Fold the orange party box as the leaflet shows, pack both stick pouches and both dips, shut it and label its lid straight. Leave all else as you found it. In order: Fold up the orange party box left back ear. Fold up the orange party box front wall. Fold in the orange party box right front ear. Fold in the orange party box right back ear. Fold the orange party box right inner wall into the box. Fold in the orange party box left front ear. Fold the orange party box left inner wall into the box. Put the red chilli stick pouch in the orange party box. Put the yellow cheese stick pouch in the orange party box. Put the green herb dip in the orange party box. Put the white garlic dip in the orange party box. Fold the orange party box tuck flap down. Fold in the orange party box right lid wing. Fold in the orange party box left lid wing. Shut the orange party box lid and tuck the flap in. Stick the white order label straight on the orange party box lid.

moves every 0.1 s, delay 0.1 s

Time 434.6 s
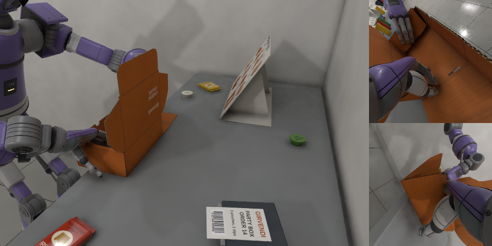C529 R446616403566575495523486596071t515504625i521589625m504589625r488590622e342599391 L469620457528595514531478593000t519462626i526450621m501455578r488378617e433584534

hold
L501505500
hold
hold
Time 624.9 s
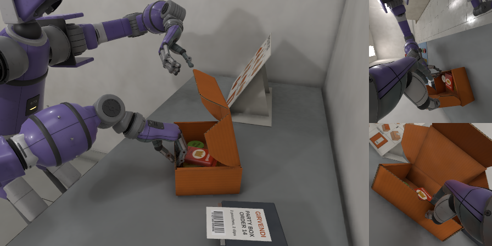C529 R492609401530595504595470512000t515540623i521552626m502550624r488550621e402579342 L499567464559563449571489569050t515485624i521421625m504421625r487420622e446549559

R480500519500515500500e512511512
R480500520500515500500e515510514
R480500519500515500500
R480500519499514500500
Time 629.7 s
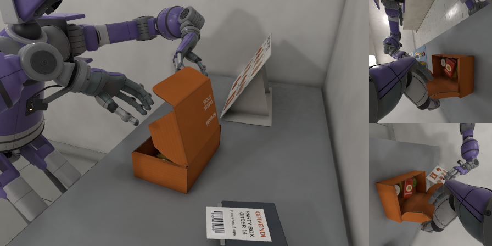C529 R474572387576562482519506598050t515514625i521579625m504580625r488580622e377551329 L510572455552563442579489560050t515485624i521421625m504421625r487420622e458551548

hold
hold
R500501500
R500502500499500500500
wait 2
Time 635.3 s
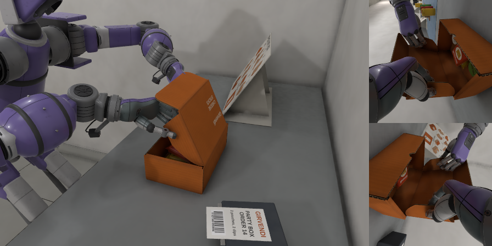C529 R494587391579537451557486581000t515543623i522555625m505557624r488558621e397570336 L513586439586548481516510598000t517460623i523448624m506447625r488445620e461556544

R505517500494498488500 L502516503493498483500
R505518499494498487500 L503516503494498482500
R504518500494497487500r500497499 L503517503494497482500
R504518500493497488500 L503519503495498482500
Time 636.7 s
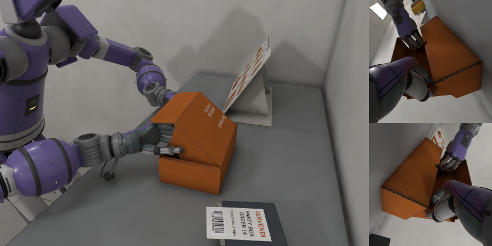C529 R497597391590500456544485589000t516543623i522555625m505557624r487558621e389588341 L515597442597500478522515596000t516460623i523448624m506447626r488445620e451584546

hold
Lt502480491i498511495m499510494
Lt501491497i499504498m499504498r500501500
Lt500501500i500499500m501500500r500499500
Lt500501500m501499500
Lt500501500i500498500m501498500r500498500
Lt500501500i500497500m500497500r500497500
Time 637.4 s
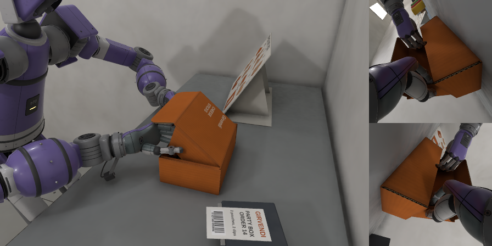C529 R497597391590500456544485589000t516543623i522555625m505557624r487558621e389588341 L515597442597500478522515596002t515463624i523447624m506446626r488444620e451584546

Lt501503500i501494501m500495500r500495500
Lt500511500i500489501m500489500r500489501
Lt500518500i499484501m499485500r500485501
Lt500522499i499481500m499482499r500481501
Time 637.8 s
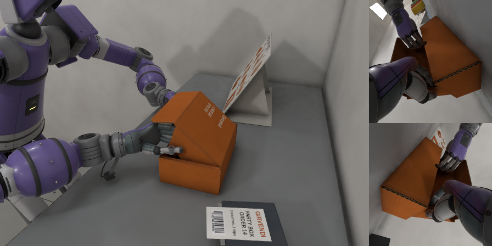C529 R497597391590500456544485589000t516543623i522555625m505557624r487558621e389588341 L515597442597500478522515596012t515468624i523441625m506440626r488438621e451584546

Lt500513500i499486500m498487499r500487500
Lt500505500i499492500r500494500
Lt500499501i499497500m499497500
hold
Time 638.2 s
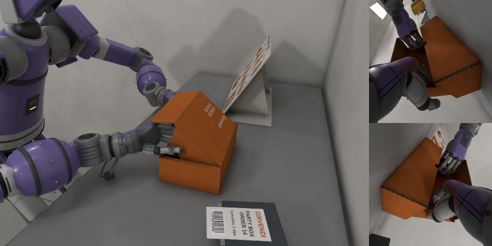C529 R497597391590500456544485589000t515543623i522555625m505557624r487558621e389588341 L515597442597500478522515596048t515486624i522423625m504423625r488421621e451584546

hold
hold
hold
L491502504500499501500
L479504508500499502500
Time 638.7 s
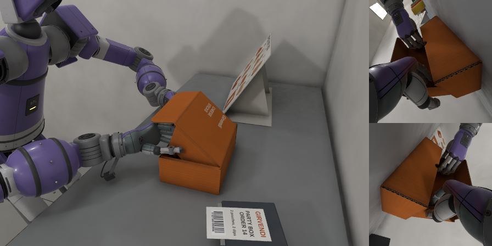C529 R497597391590500456544485589000t515543623i522555625m505557624r487558621e389588341 L514597443598501478521515597048t515485625i521422625m504422625r488421622e450584547

L471505510500499502500
L471503511500498502500
L481501523
L493500538500500502500
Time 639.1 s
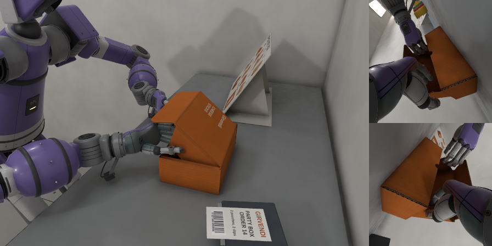C529 R497597391590500456544485589000t515543623i522555625m505557624r487558621e389588341 L503599449598504480519516597048t515485625i521422625m504422625r488421622e445582553

L500492539499502506500
L502482530497503511500
L503476517496504515500
L501474506495505517500
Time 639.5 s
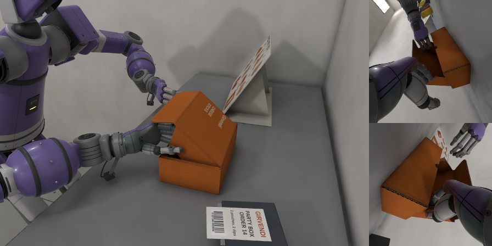C529 R497597391590500456544485589000t515543623i522555625m505557624r487558621e389588341 L503594461596514477520520596048t515485625i521422625m504422625r488421622e438571562

L500473501495505517500
L500474499495505517500
L500476499495505515500
L500480499496504513500
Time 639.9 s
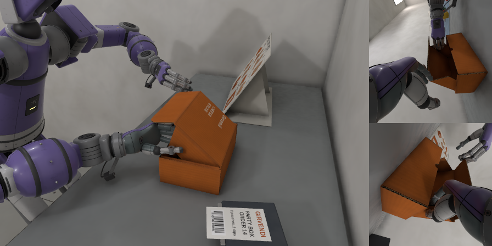C529 R497597391590500456544485589000t515543623i522555625m505557624r487558621e389588341 L502584462588535468520532592048t515485625i521422625m504422625r488421622e436561566

Rt504523489i498484493m500494498r501497499 L500483500497504512500
L500484500497503511500
L500486499497502509500
L500488499497502508500
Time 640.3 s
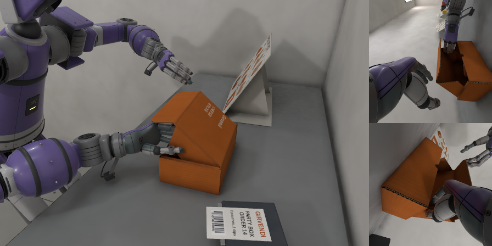C529 R497597391590500456544485589000t515543623i520555625m504557625r488558621e389588341 L502577461579548462519540590048t515485625i521422625m504422625r488421622e435556567

L500488499497503509500
L500486497497502511500
L499483493496501514500
L497482488497499517500e513492493
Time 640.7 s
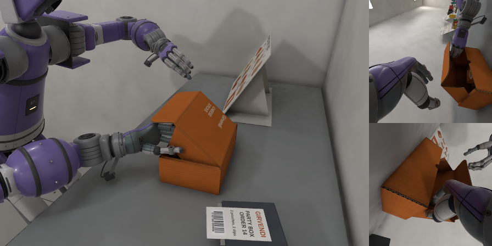C529 R497597391590500456544485589000t515543623i519555625m504557625r488558621e389588341 L501571460569558457514547587048t515485625i521422625m504422625r488421622e437553566

L496484482498496518500e519491489
L496489476499493518500e525493484
L495494472500489516500e529494479
L495495469501487514500
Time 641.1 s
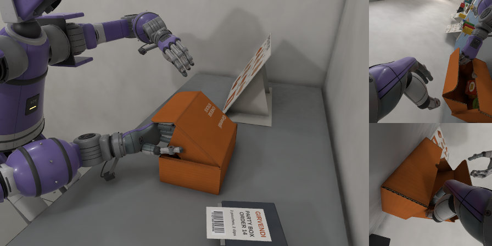C529 R497597391590500456544485589000t515543623i519555625m504557625r488558621e389588341 L499566450556574462493550587048t515485625i521422625m504422625r488421622e446550559

L495497468501486513500
L495499468501486513500
L495499468502486513500
L495499468502486513500
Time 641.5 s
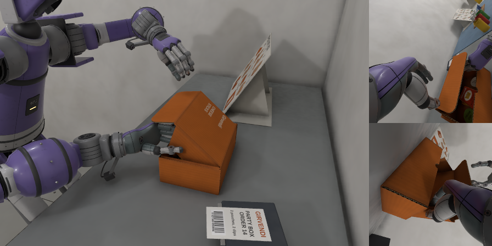C529 R497597391590500456544485589000t515543623i519555625m504557625r488558621e389588341 L497566437547585475466543583048t515485625i521422625m504422625r488421622e461547544

L495499469502486513500e527486455
L495499469502487513500e522484453
L495500468503487513500e518484453
L495501468503486513500
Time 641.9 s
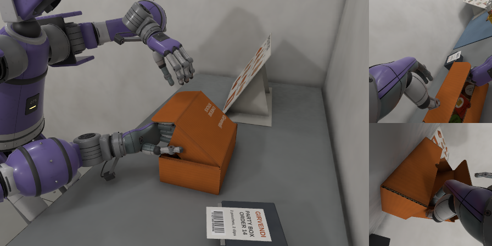C529 R497597391590500456544485589000t515543623i519555625m504557625r488558621e389588341 L494566424533593486442532575048t515485625i521422625m504422625r488421622e471541524

L495500468502486513500
L496500469502488511500
L498508472502490509500
L500514477501493506500
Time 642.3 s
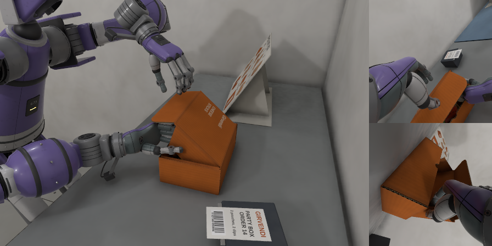C529 R497597391590500456544485589000t515543623i519555625m504557625r488558621e389588340 L492567413520598493427519565048t515485625i521422625m504422625r488421622e474537509

L501518482
L502519487
L502519489e502507491
L502516490e501505493
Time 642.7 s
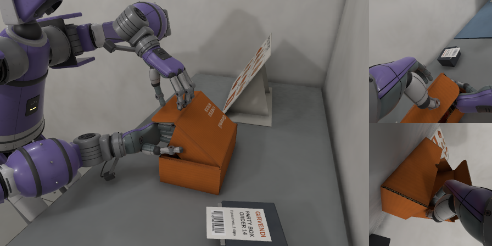C529 R497597391590500456544485589000t515543623i519555625m504557625r488558621e389588340 L493575405516599495423516562048t515485625i521422625m504422625r488421622e475540498

hold
hold
hold
L500500500
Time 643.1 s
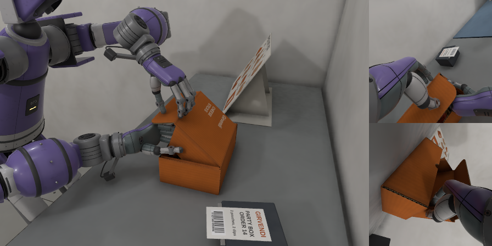C529 R497597391590500456544485589000t515543623i519555625m504557625r488558621e389588340 L493577404517598495423516562048t515485625i521422625m504422625r488421622e476541497

Rt503513495i500491497m500497499r500499500
Rt500501500i500499500m500499500r500499500
Rt500499500i500501500m500501500r500501500
Rt500499500i500502500m500502500r500502500
Rt500499499i500503500m500503500r500503500
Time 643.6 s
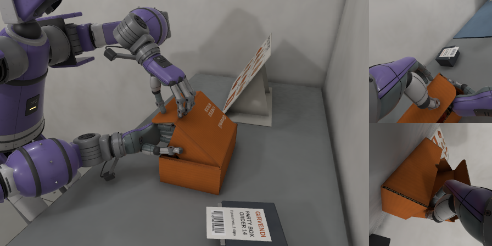C529 R497597391590500456544485589002t514540624i519556625m504558625r488559621e389588340 L493577404517598495423516562048t515485625i521422625m504422625r488421622e476541497

Rt501499499i500503500m500503500r500503500
Rt501490499i500508500m500508500r500508500 Lt500500499
Rt501483500i501513500m500513500r500511500
R500500500t501475499i501518500m500517500r500518500
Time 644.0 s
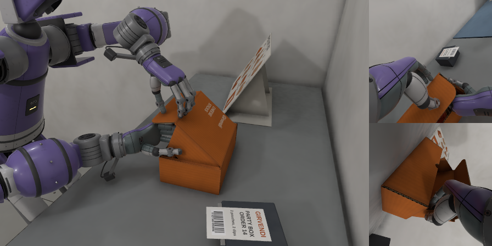C529 R497597391590500456544485589014t515534624i519561625m504563625r488564621e389588340 L493577404517598495423516562048t515485624i521422625m504422625r488421622e476541497

Rt500478500i501519500m500518500r500514501
Rt500482500i501519500m500518500r500519500
Rt500485501i501518500m500518500r500519500
Rt500489501m500513500r500516500 Lt500500501
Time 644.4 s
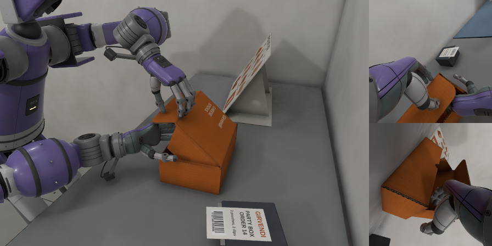C529 R497597391590500456544485589067t515507624i521588625m504588625r488589622e389588340 L493577404517598495423516562048t515485624i521422625m504422625r488421622e476541497

Rm500506500r500507500
Rt500497500i500502500
Rr500499500
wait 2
R494500502
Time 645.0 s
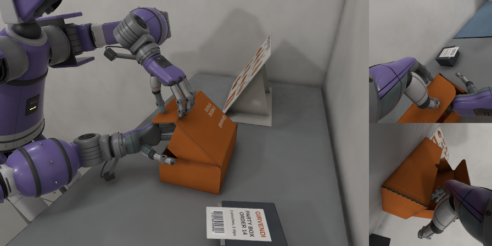C529 R497597391590500456544485589080t515499624i521594625m504594625r488596622e389588340 L493577404517598495423516562047t515484625i521422625m504422625r488421622e476541497

R483501506501500502500 Lt500501500
R474503509
R470503510501500502500
R471502499502500503500
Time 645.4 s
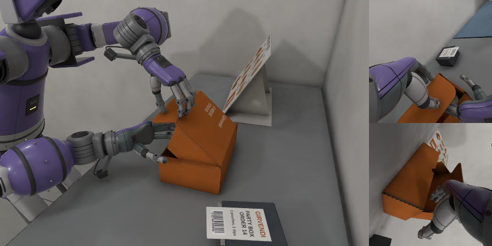C529 R491598393590502456544485588080t515499624i521594625m504594625r488595622e386588339 L493577404517598495423516562048t515485625i521422625m504422625r488421622e476541497

R474500477502499503500e468480485
R483498464503499506500
R495496468505498511500
R505494478507497515500
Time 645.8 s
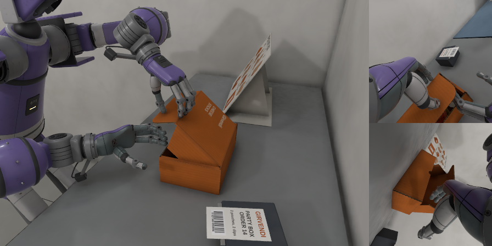C529 R480598384590511457544485588080t515499624i521594625m504594625r488595622e372578333 L493577404517598495423516562048t515485625i521422625m504422625r488421622e476541497

R509492482508497517500
R509493486508497517500
R509492487508497517500 Lt500500499
R510493487508497518500
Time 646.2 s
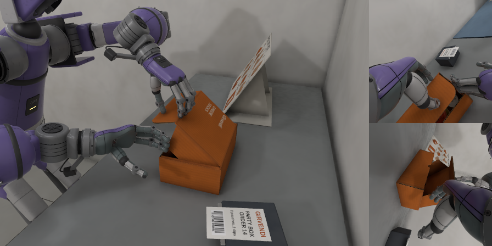C529 R483596378586534463544485589080t515499624i521594625m504594625r488595622e373568330 L493577404517598495423516562048t515485625i521422625m504422625r488421622e476541497

R510493487508497518500
R509494489508497517500
R509493490507497514500 Lt500500501
R508495492506498512500
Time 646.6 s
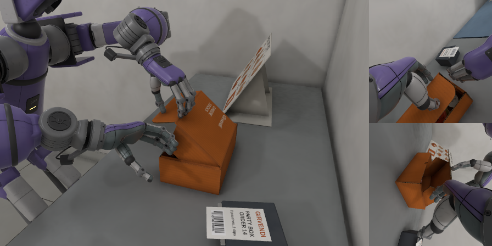C529 R487595373577558472543487589080t515499624i521594625m504594625r488595622e377553329 L493577404517598495423516562048t515485624i521422625m504422625r488421622e476541497

R507496491505499511500
R508496490505500510500e513471507
R509495491505500508500e512483506
R509497494505500508500
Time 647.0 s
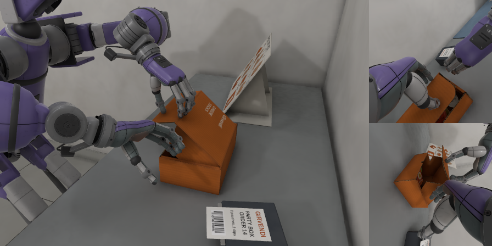C529 R490593369566572479544486589080t515499624i521594625m504594625r488595622e384537332 L493577404517598495423516562048t515485625i521422625m504422625r488421622e476541497

R510497493505500508500
R516498491508500510500
R523497487510501513500
R530497485512502514500
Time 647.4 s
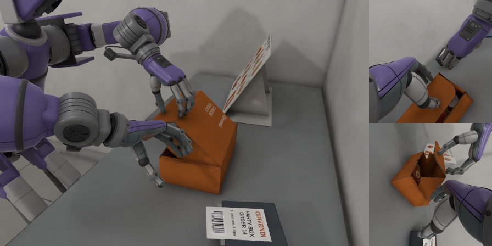C529 R494592366558580485545484588080t515499624i521594625m504594625r488595622e388540333 L493577404517598495423516562048t515485625i521422625m504422625r488421622e476541497

R533497486513504513500
R534498489514505512500
R535500494513506511500
R533503506513507511500e543516527 Lt499499499
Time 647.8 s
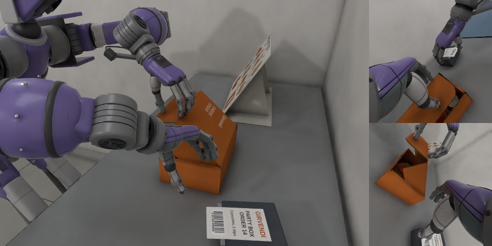C529 R507591361540592499552478582080t515499624i521594625m504594625r488595622e404545339 L493577404517598495423516562048t515485625i521422625m504422625r488421622e476541497

R531507518514507510500e538519529
R529511528514508510500e534518531
R527512534513509509500
R518508524508506506500
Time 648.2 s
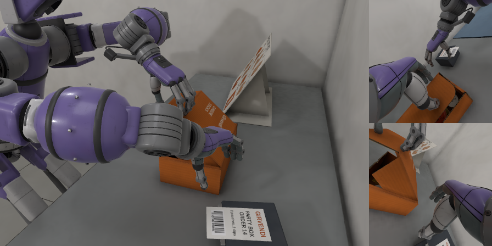C529 R521595371524595518566470569080t515499624i521594625m504594625r488595622e425554355 L493577404517598495423516562047t515484624i521422625m504422625r488421622e476541497

R507503509 Lt500501501
hold
hold
hold
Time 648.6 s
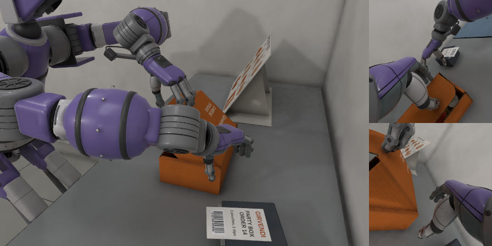C529 R524596375522595522569469566080t515499624i521594625m504594625r488595622e427554357 L493577404517598495423516562048t514485624i521422625m504422625r488421622e476541497

Lt501500500
hold
R501501499
hold
hold
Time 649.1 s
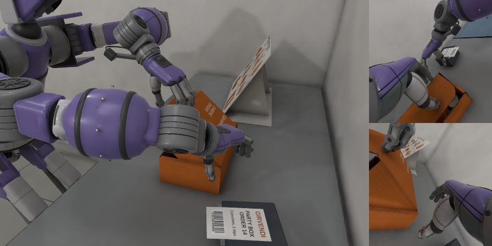C529 R524596375522595521569469566080t515499624i521594625m504594625r488595622e427555357 L493577404517598495423516562048t515485625i521422625m504422625r488421622e476541497

hold
R498509505 L500500500499500496500
R497518510 L499499500497500493500
R496522511500501500500 L499499501497500491500
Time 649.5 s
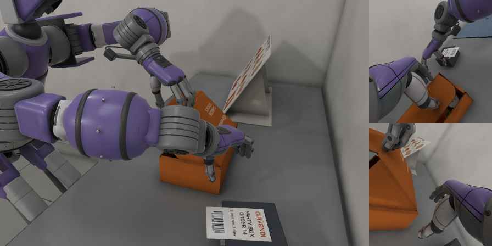C529 R524597376522595521569469566080t515499624i521594625m504594625r488595622e427555357 L493577404519598494424518562048t515485625i521422625m504422625r488421622e476541497

R497520510 L499499501497500491500t500500499
R496520510 L499499500497500491500
R497518510 L500499500497500491500
R498515508 L502504499496500488500
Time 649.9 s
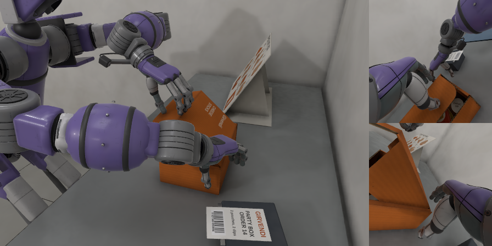C529 R522607381522595521570470565080t515499624i521594625m504594625r488595622e424560355 L493576404533594489428532561048t515485624i521422625m504422625r488421622e476542499

R498511506 L505510499495500486500
R499506503 L505514498495500485500e501511499
L505516498495500487500t499499501
L504518498497500492500
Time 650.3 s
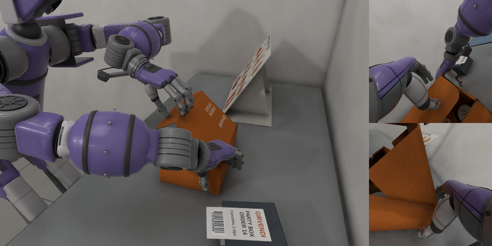C529 R522611383522595521570469565080t515499624i521595625m504594625r488595622e424562355 L495579403551584483436550558049t515486624i521422625m504422625r488421622e476547499

L505519499500500498500
L504519499500500500500t500498500
L503519500499500499500
L500520501498500496500
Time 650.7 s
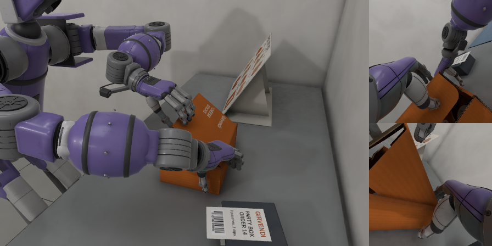C529 R522611383522595521570469565081t515499624i521595625m504594625r488595622e424562355 L496585403554582482438553557049t515485625i521422625m504422625r488421622e476551498

L498519501498500493500e500513498
L499513500
Ri501498501
hold
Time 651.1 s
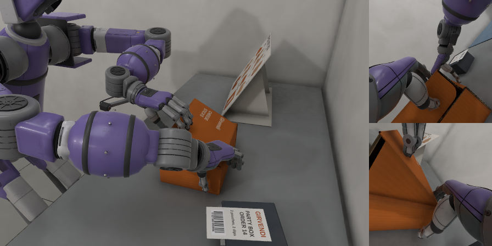C529 R522611383522595521570469565081t515499624i521595625m504594625r488595622e424562355 L495592403559578480442559556049t515485624i521422625m504422625r488421622e476556498

Lt501498500
L501503500500500499500
L498509502498500494500
Ri501497500 L494514503497499492500
L495511502500499500500
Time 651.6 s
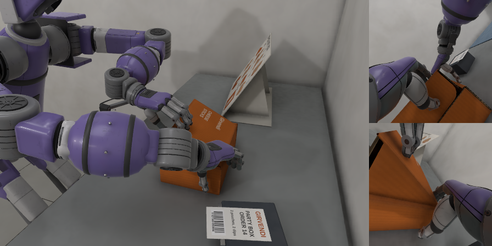C529 R522611383522595521570469565081t515499624i521595626m504594625r488595622e424562355 L495594404563575479445563555049t515485624i521421625m504422625r488421622e476559497

Ri501497500 L497507500504500510500
L498504499506500515500e501489501
R501498500 L497504499506500516500i500503500e501487500
R505488498 L495506499505500515500t500501500
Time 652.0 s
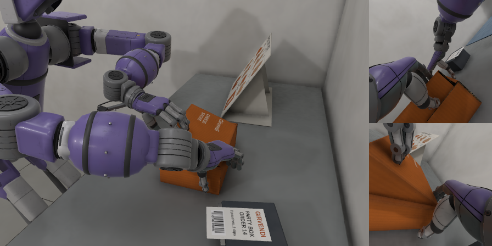C529 R522611383522595521570469565080t515499624i521594625m504594625r488595622e424562355 L493596404555582482438554557048t515484624i521420625m504422625r488421622e476558498

R509477495500499500500 L493508499504500513500i501503500
R508471490i500501500e508484508 L492511500503500510500i501504500
R505471486i499502500 L492513501502500506500
R503472483 L494513501501500503500
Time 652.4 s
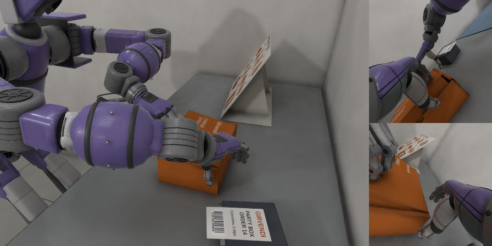C529 R524603381522595522569469565079t515499624i522592625m504594625r488595622e427558357 L490599404539591487429538559048t515484624i521420625m504422625r488421622e476556497

R502473483 L495512500501501502500i500505500
R503472482 L497512500i501506500
R502475484 L498511500
R502483490 L498512500
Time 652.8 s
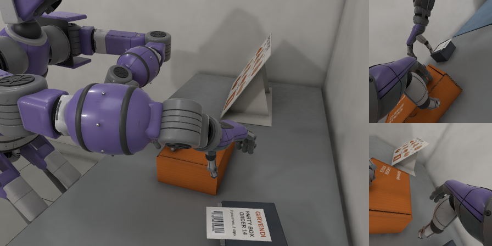C529 R525592373522595522569469566080t515499624i521594625m504594625r488595622e429553360 L488604404536593488428536560048t515484624i521421626m504422625r488421622e476558497

L498512500
L499512500
L500509500i501506499
R501501499 L499501500i501507499
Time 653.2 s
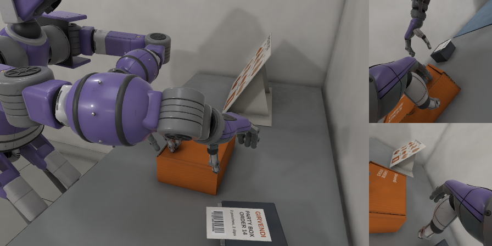C529 R526587371522595521569469566080t515499624i521594625m504594625r488595622e431551363 L487605404537592486429538559049t515484624i520419625m504421625r488421622e476560497

L498491500i501508499e501488498
L498481500i501508500m500501500
L498474501i500500501
L498474501i500496501
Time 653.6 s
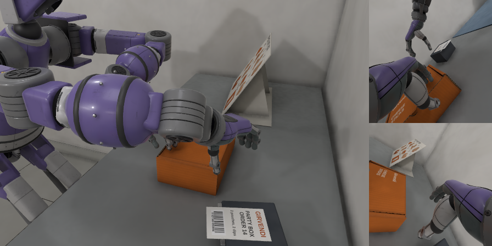C529 R526588371522595522569469566080t515499624i521594625m504594625r488595622e431551362 L486601404536593488428535560045t515484624i521427625m504421625r488421622e476557497

L499477501
L499486500i500497500
L500494500
hold
